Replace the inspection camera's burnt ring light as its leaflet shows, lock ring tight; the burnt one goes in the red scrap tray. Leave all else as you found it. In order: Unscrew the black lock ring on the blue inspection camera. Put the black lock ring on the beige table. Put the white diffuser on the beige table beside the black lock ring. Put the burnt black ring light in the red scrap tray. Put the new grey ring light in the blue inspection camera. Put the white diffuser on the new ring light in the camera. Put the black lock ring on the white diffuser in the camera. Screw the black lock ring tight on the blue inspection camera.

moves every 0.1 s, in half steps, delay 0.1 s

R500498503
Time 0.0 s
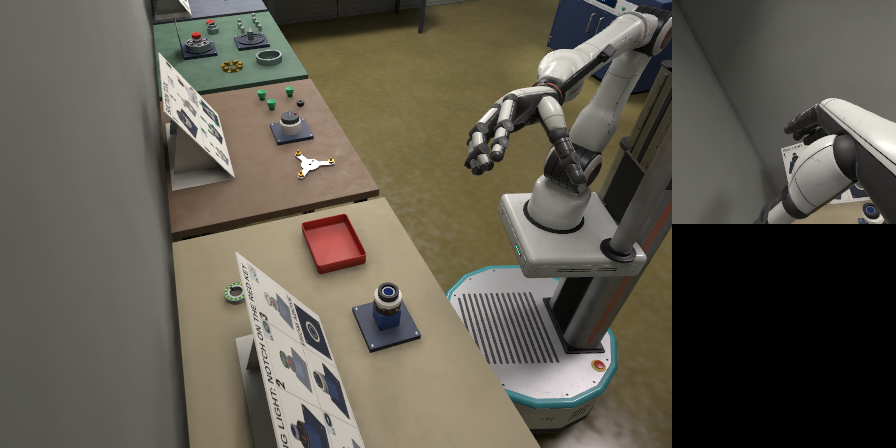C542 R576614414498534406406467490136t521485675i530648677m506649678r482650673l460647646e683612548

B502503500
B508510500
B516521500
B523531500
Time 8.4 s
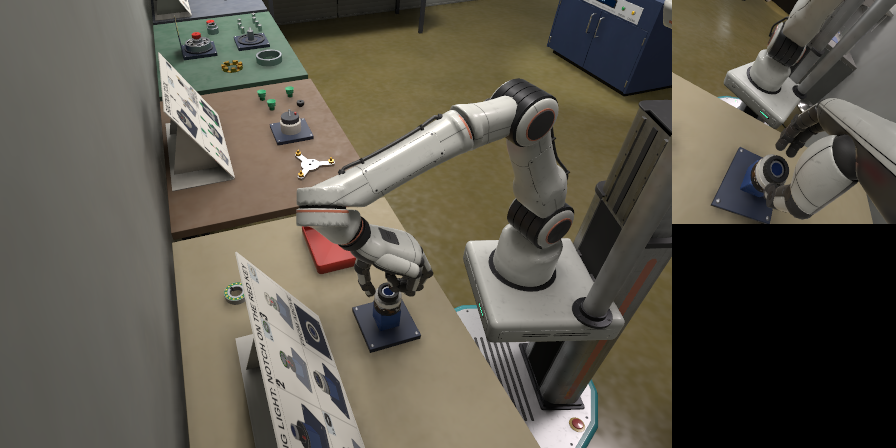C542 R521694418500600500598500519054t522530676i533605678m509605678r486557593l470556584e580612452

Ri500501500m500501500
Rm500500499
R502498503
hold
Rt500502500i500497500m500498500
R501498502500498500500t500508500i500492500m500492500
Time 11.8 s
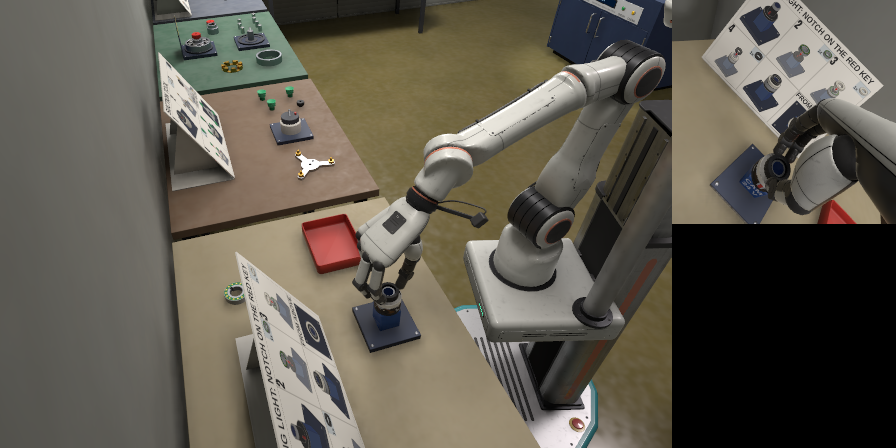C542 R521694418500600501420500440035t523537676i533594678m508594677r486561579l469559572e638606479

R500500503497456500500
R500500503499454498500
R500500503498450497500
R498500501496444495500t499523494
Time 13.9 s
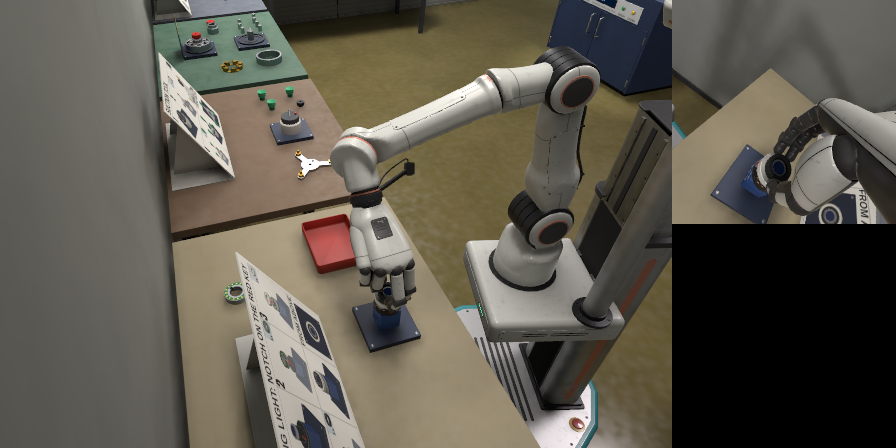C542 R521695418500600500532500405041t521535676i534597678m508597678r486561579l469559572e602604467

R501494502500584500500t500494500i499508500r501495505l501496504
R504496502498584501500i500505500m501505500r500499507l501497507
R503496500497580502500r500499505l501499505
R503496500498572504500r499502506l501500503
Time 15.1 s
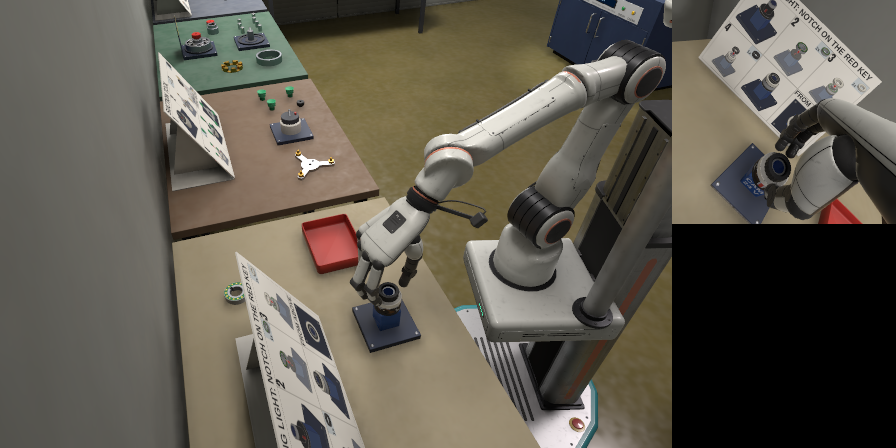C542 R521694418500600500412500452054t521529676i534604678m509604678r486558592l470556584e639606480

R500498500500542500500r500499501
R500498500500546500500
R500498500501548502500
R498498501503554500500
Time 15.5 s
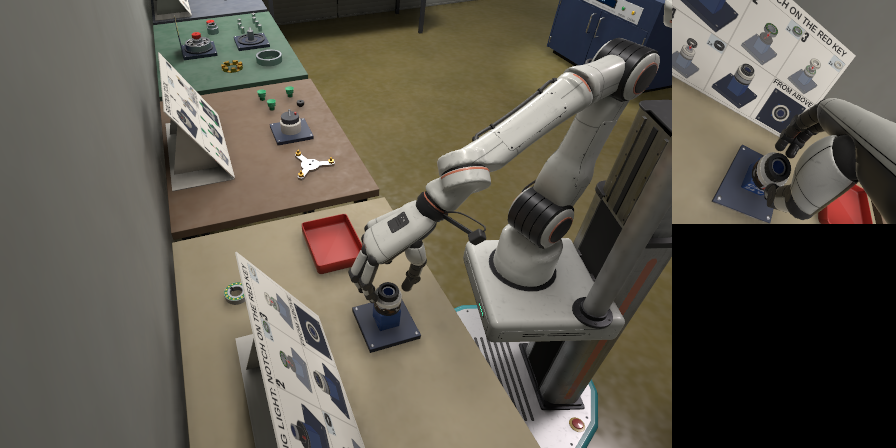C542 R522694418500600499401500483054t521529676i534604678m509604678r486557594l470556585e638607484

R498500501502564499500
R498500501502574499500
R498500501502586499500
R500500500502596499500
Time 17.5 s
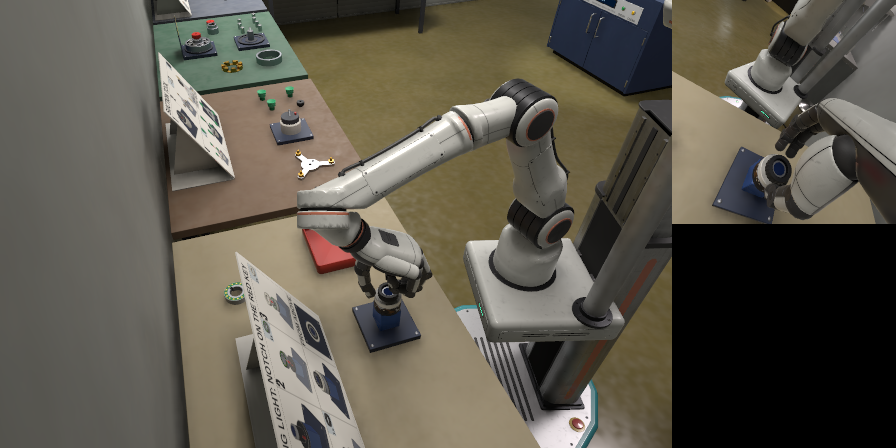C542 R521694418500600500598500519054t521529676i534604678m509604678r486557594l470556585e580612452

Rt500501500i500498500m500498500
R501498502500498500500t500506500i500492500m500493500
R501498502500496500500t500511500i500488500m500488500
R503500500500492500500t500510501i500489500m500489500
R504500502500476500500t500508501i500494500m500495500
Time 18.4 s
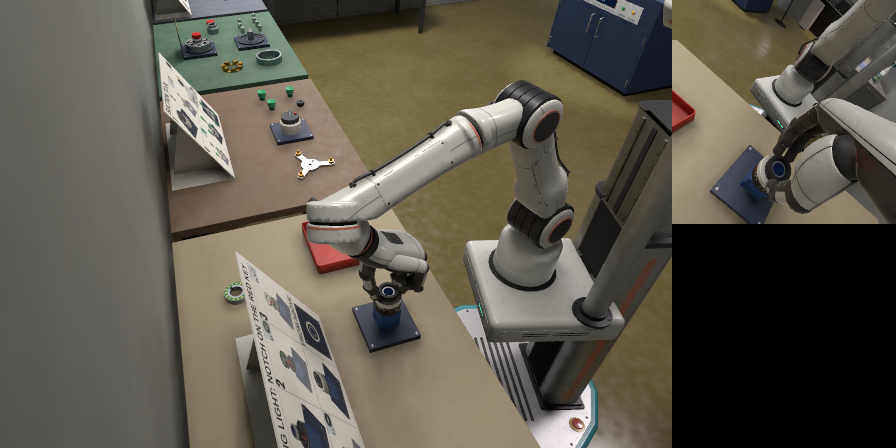C542 R521694418500600499585500553037t521536677i534594678m509595678r486557593l470556584e582612450

R504498502503394500500t501522494i499489497r500500496l501501496
R504498502503394500500t501524493i499487497m500488496r500500496
R502498503501394502500i498488497r500501496l501501497
R502498503501392502500r500501496l500501497
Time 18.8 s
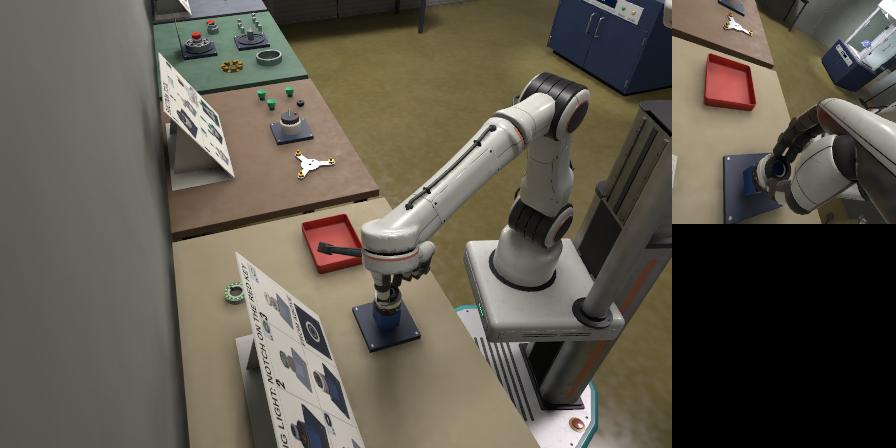C542 R521695418501600499522500598035t522537676i534593678m509594677r486557587l470557579e594607451

R502498503501394502500
R502498503498392501500m500490497r500501496l500501497
R502498503498392501500
R504498505500396503500t500525493r499501497l500501497
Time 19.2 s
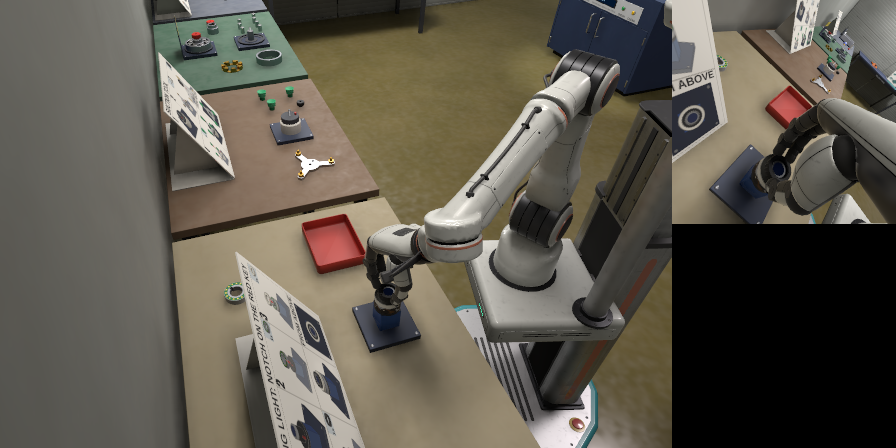C542 R521694418501600500436501577035t522536676i534592678m509593677r486559582l469558575e616603471

R504500505498398501500
R504500505497408502500r499502498
R504500505497424502500
R504500505497434502500
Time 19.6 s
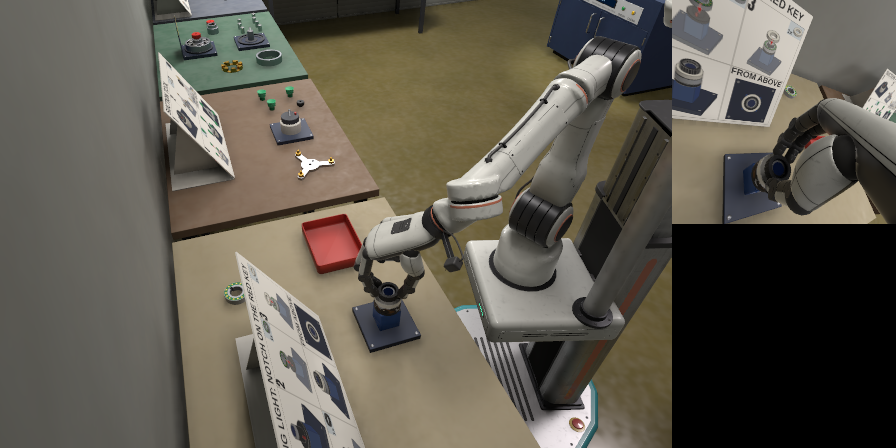C542 R521694418501600501402501521035t522537676i534592678m509593677r485559580l469559573e629604482

R504500505498442501500
R504500505497450500500
R502500506497456500500
R502500506497460500500
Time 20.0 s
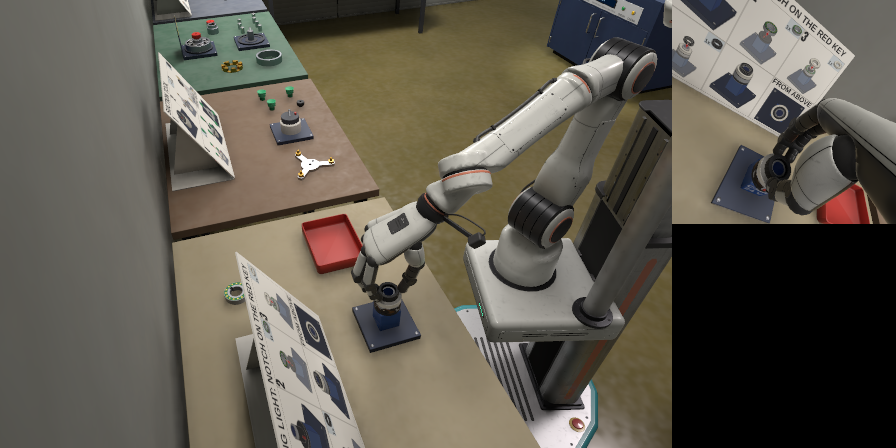C542 R521694418501600501404501472035t522537676i534593678m509594678r485560580l469559572e638607483

R502500506497460500500t499524494
R501502504497460500500
R501502504497460500500
R501500504499458498500
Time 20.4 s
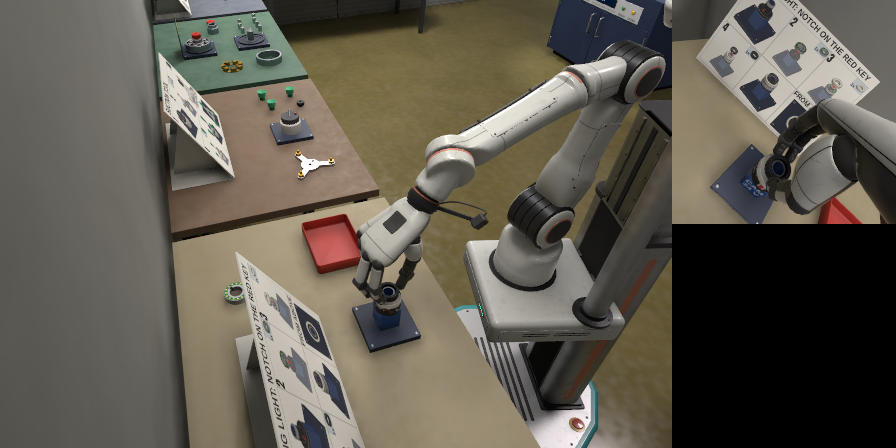C542 R521694418500600500415500447035t522537676i534593678m509594678r485560580l469559572e639606480

R501502504499454498500
R501502504499452498500
R501500504499448498500
R500500503499444498500
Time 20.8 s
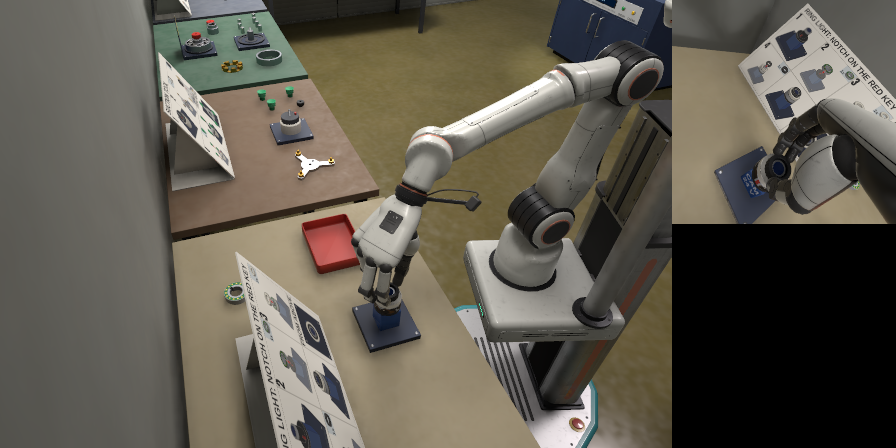C542 R521694418500600501438500422035t521538676i534594678m509595678r485560580l469559572e634605476

R500500503499436498500
R500500503499426498500
R500500503498418497500
R500500503499414496500
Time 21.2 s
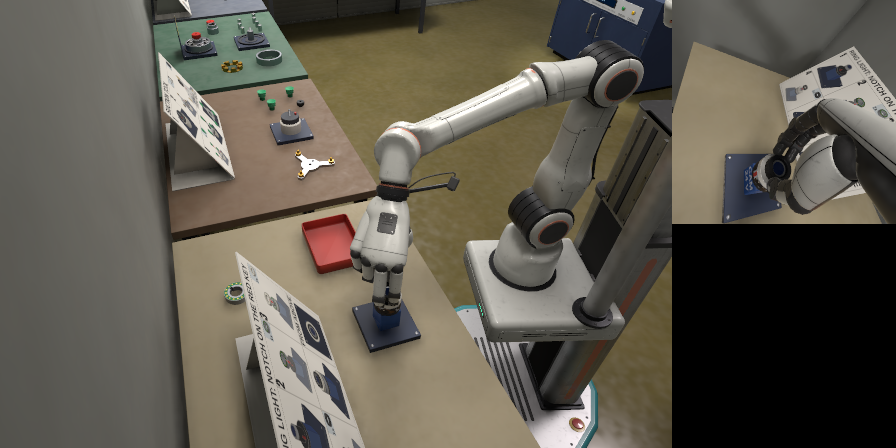C542 R522694418498600500490500401035t521538676i534593678m509595678r485560580l469559572e615603470

R500500503500424497500
R498500501500440497500
R498500501499462496500
hold
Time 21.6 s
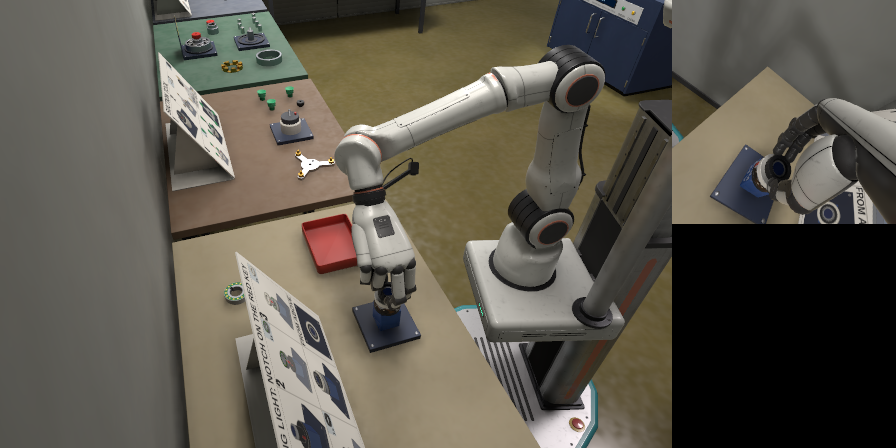C542 R521694418498600500538500407035t521538676i534593678m509595678r485560580l469559572e603604468

R500500500500498497500
R501500502502500499500
hold
Rt501521494i498489497
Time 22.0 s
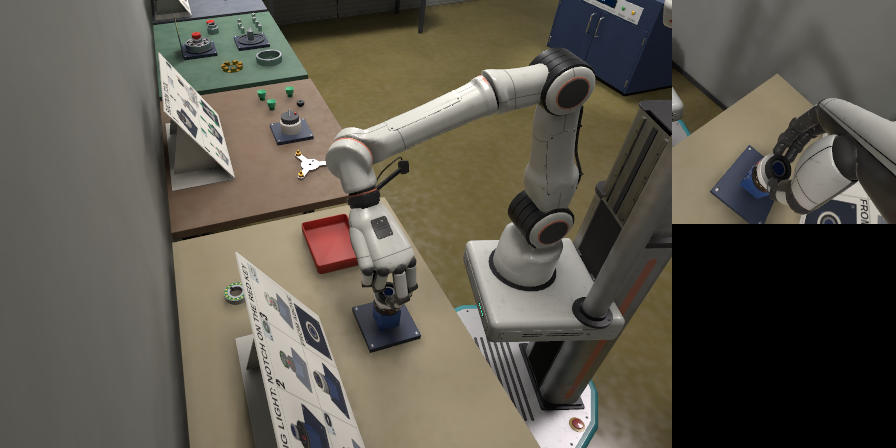C542 R521694418500600500543500410035t521538676i534593678m509595678r485560580l469559572e600604467

Rt500509498i499495499m500495498
Rt500499500i500501500m500501500
R501500502500502500500
R501500502500506500500t500499500i500502500m500502500
R501500502500520500500t500498500i500502500m500502500
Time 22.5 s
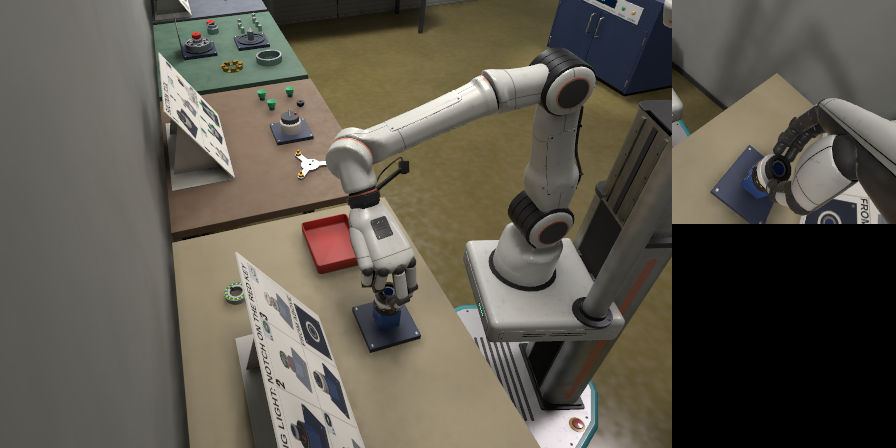C542 R521694418500600500542500409039t521536676i534595678m509596678r485560580l469559572e600604467

R501500502500538500500t500497500i500504500m500504500
R501498502500558500500t501492500i499509500m500508500r500500504l501497504
R501498502500578503500m500506500r500498505l501496505
R502496503500584503500t501496500i500505500r500497510l500499506
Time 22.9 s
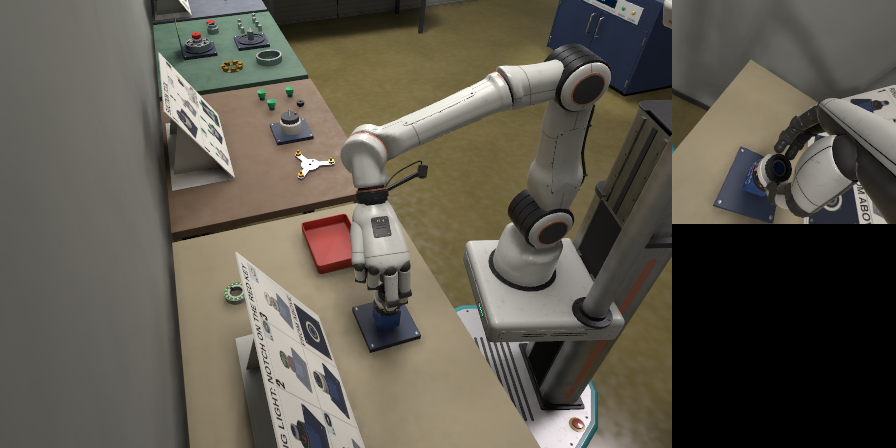C542 R521695418501600501501501400053t521529676i534604678m509604678r485560583l469557576e612603470

R504496502500582503500r500499506l501499504
R503496500500574503500i500499500r500500505
R501496502499566506500r500500503l501500502
R501498502501558504500r500500503l501500502
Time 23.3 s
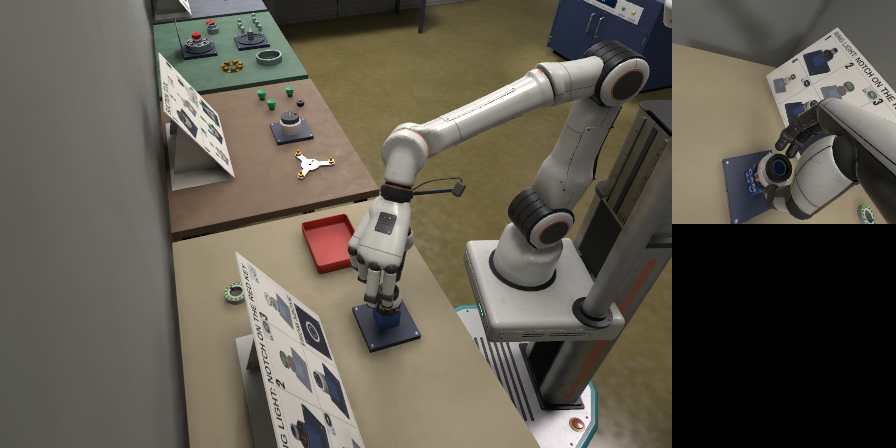C542 R521694418502600500452501412055t521528676i534604678m509604678r486558590l469556580e626603472

R503498500501552504500r500500503l500500502
R500498500501548504500l500500502
R501496502500546503500r500499502l500500503
R501498502501542502500
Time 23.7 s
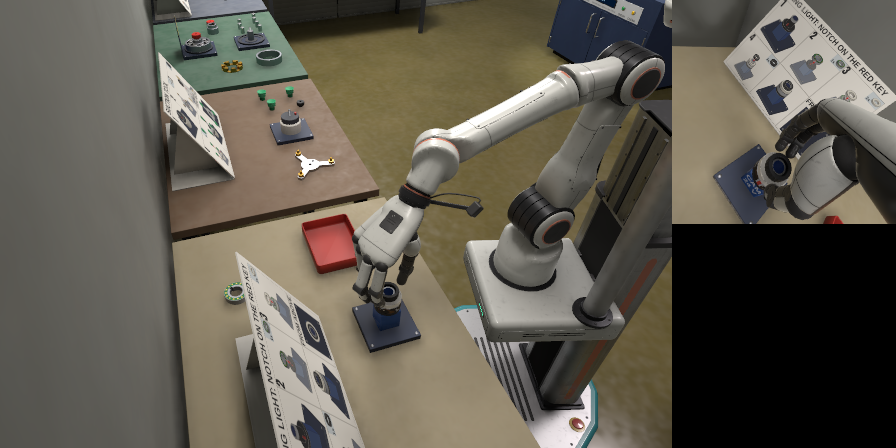C542 R521694419501600500419501441055t521528676i534604678m509604678r486558593l469556583e638606479

R500498500501540502500l501500502
R500498500501540502500
R500498500501542502500
R500498500502542503500
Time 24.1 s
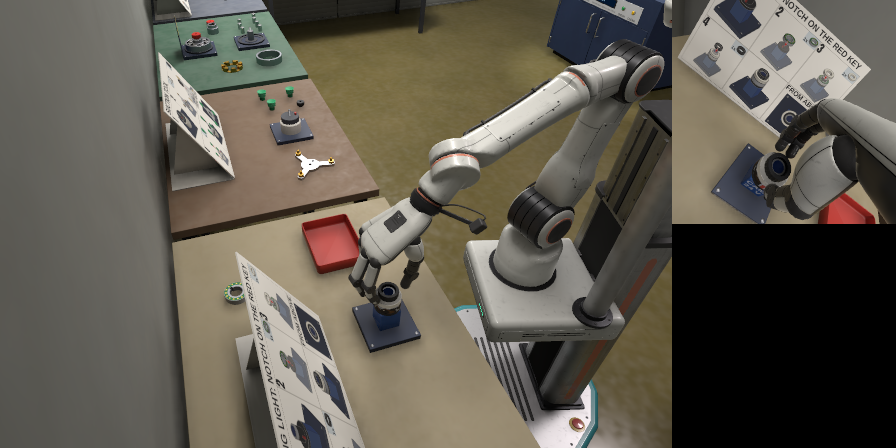C542 R521694419501600499405501469055t521528676i534604678m509604678r486557594l470556585e639607483

R500498500501546502500
R500498500503550500500
R500498500503560500500
R500500500503568500500
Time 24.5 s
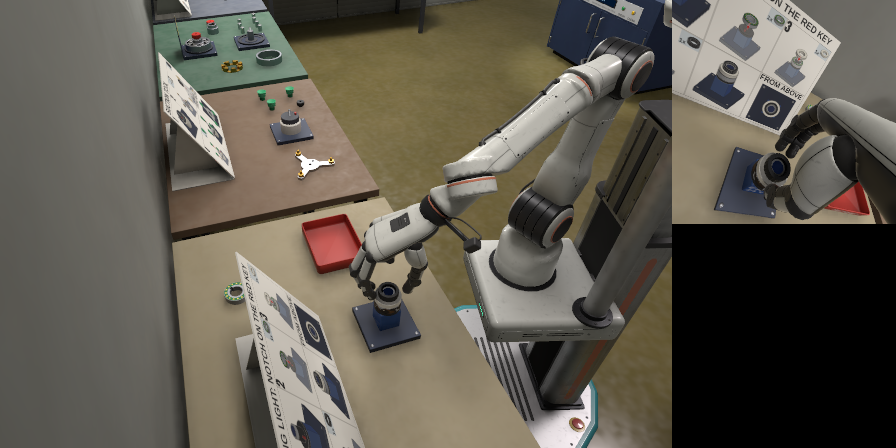C542 R522694418500600499400500508055t521528676i534604678m509604678r486557594l470556585e633606484

R498498501503578500500
R498500501503592500500
R499500498503600498500
R499500498503604498500
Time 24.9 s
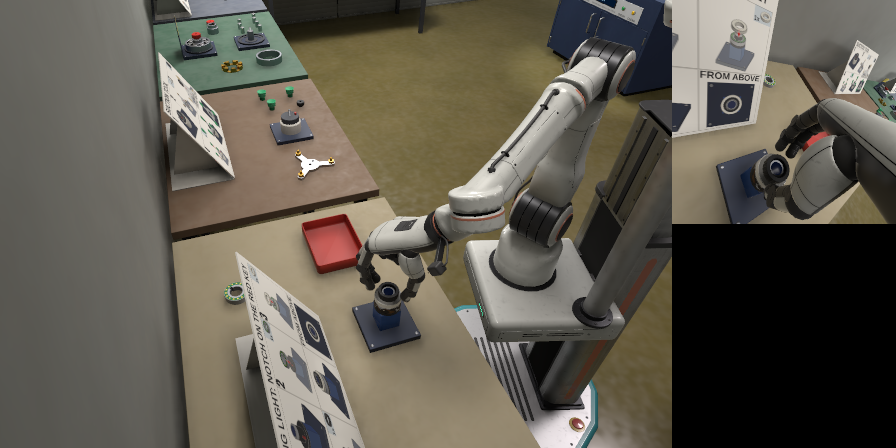C542 R521694419499600499421500562055t521528676i534604678m509604678r486557594l470556585e623603477

R500502500503604498500
R501502502502606496500
R498502501502608496500
R500502500500606497500
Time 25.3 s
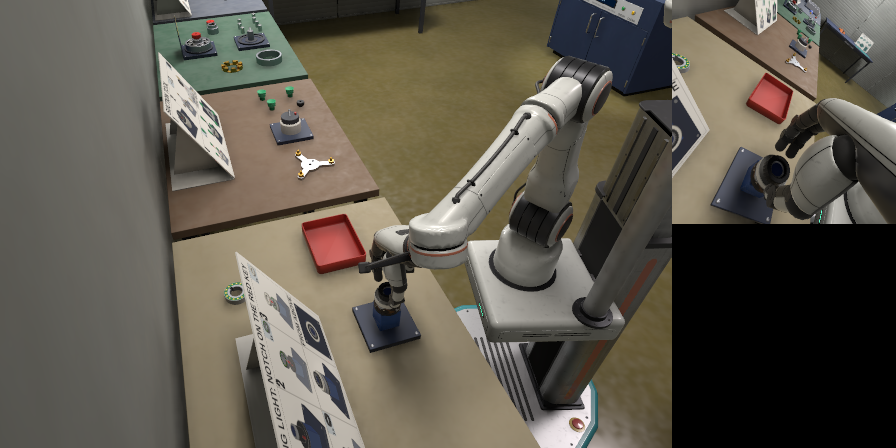C542 R521694418499600500500500600055t521528676i534604678m509604678r486557594l470556585e600606455

R501502502500606497500
R501500502500604497500
R501502502498606497500
R501502502498606497500
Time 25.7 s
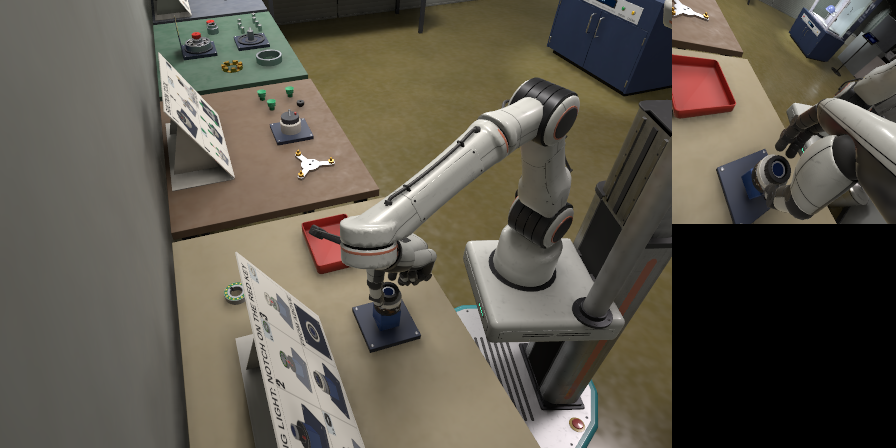C542 R521694418499600501565500576055t521528676i534604678m509604678r486557594l470556585e588610449

R500498503499594498500
R501498502499570498500
R504498502497546500500
R502498503497520500500
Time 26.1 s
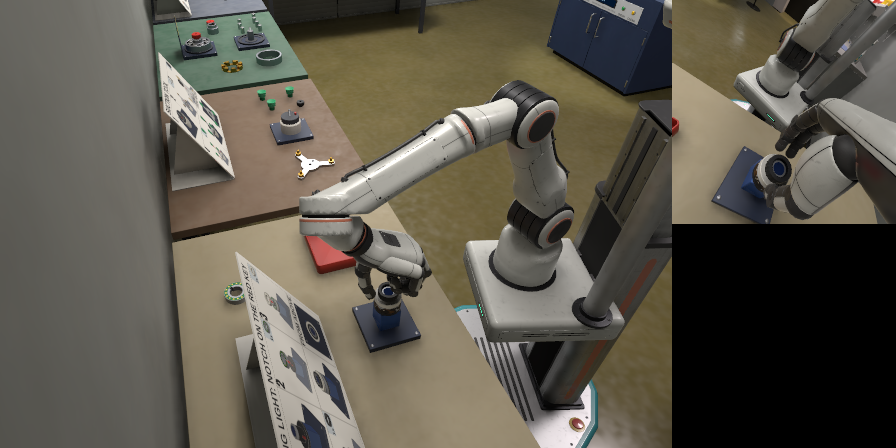C542 R521695418500600501597500523055t521528676i534604678m509604678r486557594l470556585e580612451

hold
hold
hold
Rt500505501i500494500m500494500
R501498502498498501500t500511501i500488500m500488500
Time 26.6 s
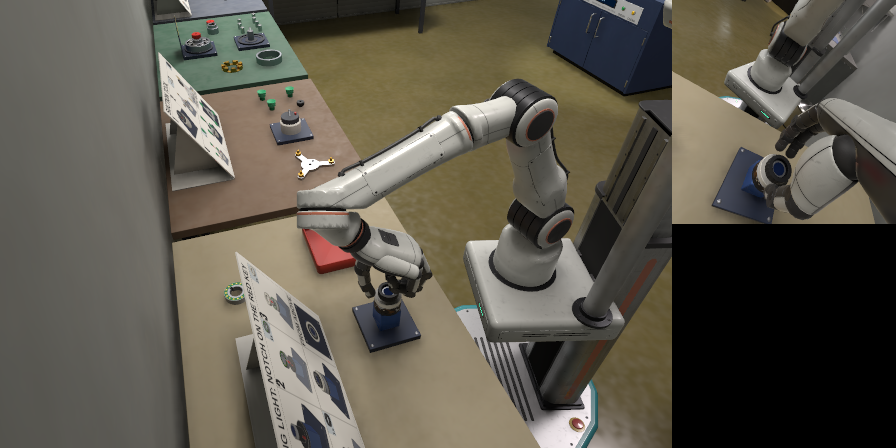C542 R521694418500600500598500519054t521528676i534604678m509604678r486557594l470556585e580612452

R501498502498496501500t500512500i500488500m500488500
R501498502500492500500t500506500i500494500m500494500
R501498502500476500500t500505498i500498499m500497498
R501500502500454500500t501515496i499494498m500493497r500501496l500500497
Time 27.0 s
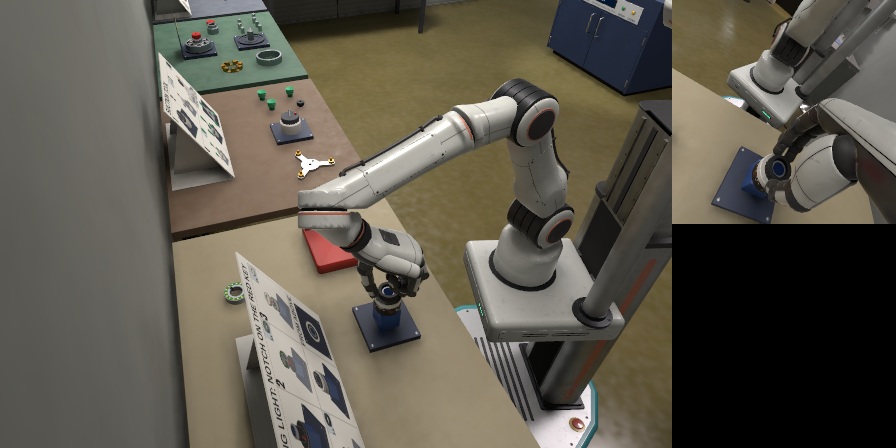C542 R521694418500600500598500522038t522535678i534594679m509595679r486557594l470556585e580612452

R501500502500426500500t502523493i498489496m499489495r500500496l501500496
R501498502500404500500t502526493i498488496m499488495r500500496l501501496
R504498502501394502500i498487497m499487495r500500496l501501496
R504496502501394502500t501525493r500500496
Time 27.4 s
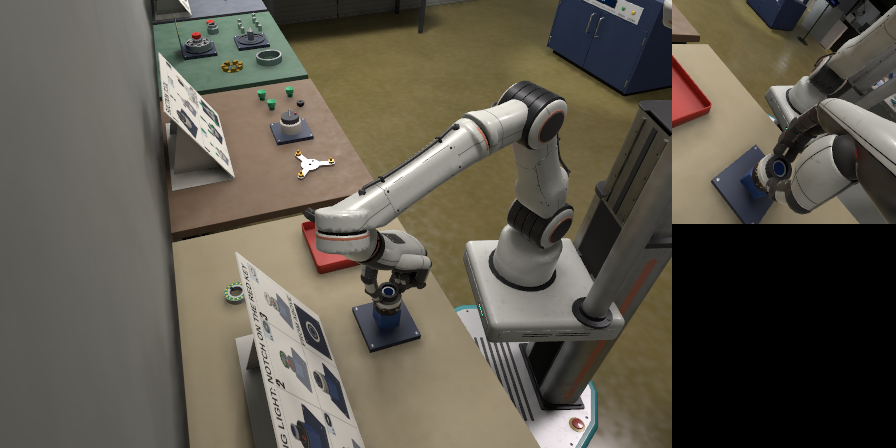C542 R521695418500600499566501575036t522537676i533594678m508595678r486557590l470556581e587610449

R504496502501394502500i499488497m500488496r500501496l501501497
R502498503501394502500r500501496l500501497
R502498503501394502500
R502496503501394502500r500501496l500501497
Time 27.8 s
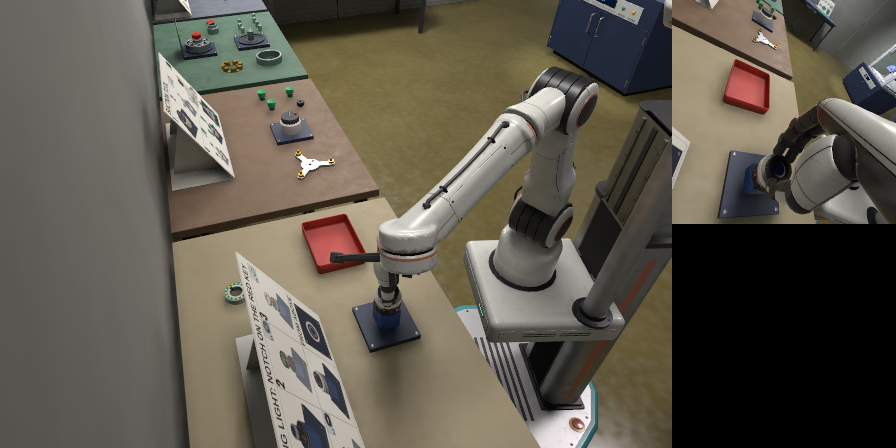C542 R521695418500600499501501600036t522536677i534593678m509594677r486558585l470558577e599606454

R502498503501394502500
R504498505498394501500r500501497l500501497
R504498505498394501500r499502498
R504498505497398502500
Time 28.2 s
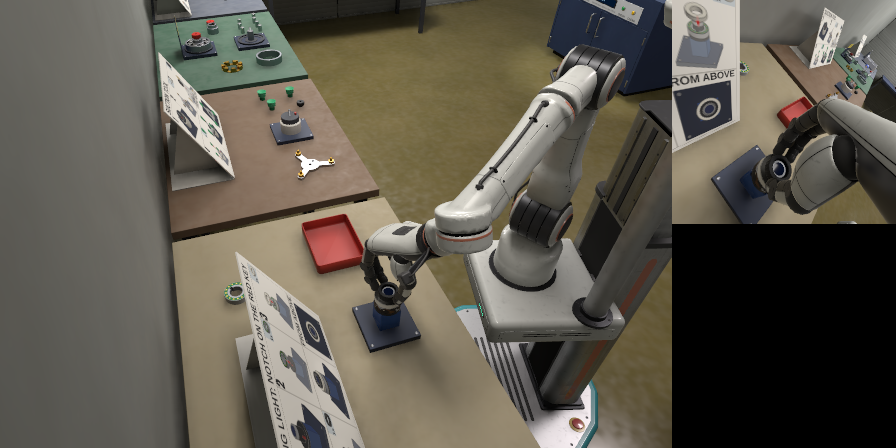C542 R521694418502600500422501563036t523536677i534593678m509594677r486559581l469559573e621603475

R504498505497408502500
R504500505497424502500t500526493r500502499
R504498505497434502500
R504500505497444502500
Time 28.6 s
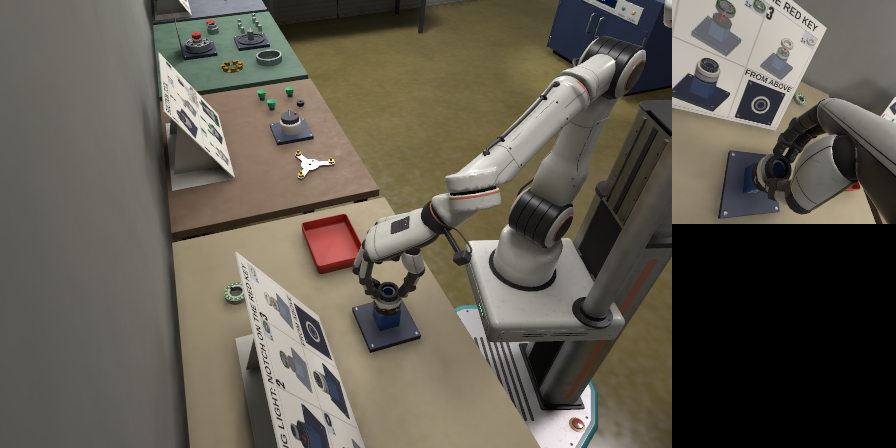C542 R521694418501600501400501508036t523537677i534593678m509594678r486560580l469559573e632605483

R504500505498450501500
R502500506498454501500
R502500506497458500500
R502500506497460500500
